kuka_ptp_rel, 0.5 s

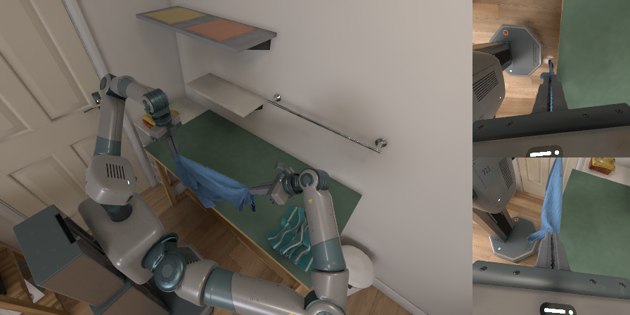R joints 113 68 -80 109 -34 87 -48, 435 -250 326, -15 69 -71, 98 21 0, 3. L joints 132 38 -82 124 -44 93 13, 354 125 326, 2 -9 -100, 98 21 0, 5. Torso joints 536. Base. Camera 44 -499 995, 52 45 -73, 67 -75 2

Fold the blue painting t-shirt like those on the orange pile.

R: PTP_REL {A1 -3.39, A2 0.55, A3 -3.41, A4 2.51, A5 -3.09, A6 -4.70, A7 -3.20}
R: GRIP(1.1)
L: PTP_REL {A1 -4.54, A2 2.00, A3 -2.03, A4 4.67, A5 -5.56, A6 -2.98, A7 0.33}
L: GRIP(6.2)
